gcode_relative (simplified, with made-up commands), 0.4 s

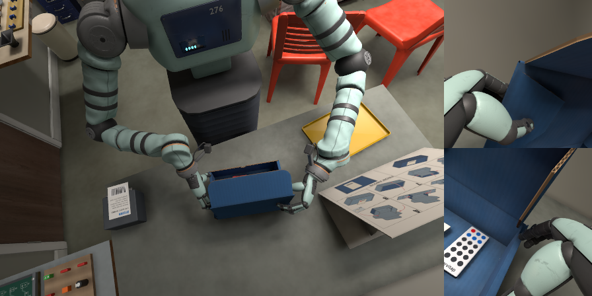R 398 -115 88, 3 29 -96, 99 -14 -1, 81, tips 14 -12 102, 18 91 104, 3 89 105. L 497 77 165, -7 -92 -39, -99 10 -8, 5, tips 13 -31 103, 18 -48 104, 4 -49 104. Base. Camera 555 -33 803, -38 -1 -93, 25 96 -11

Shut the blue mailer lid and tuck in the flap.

T1 G91 G1 X0.0 Y0.0 Z0.0 A0.0 B0.0 C0.0 S75.0
T1 M100 (thumb) 0.7 -1.7 0.0
T2 G91 G1 X-5.5 Y3.8 Z0.3 A3.2 B-0.9 C-4.3 S9.6
T2 M100 (thumb) 0.0 2.6 0.3
T2 M100 (index) 0.0 -3.5 0.2
T2 M100 (middle) -0.1 -3.7 0.5
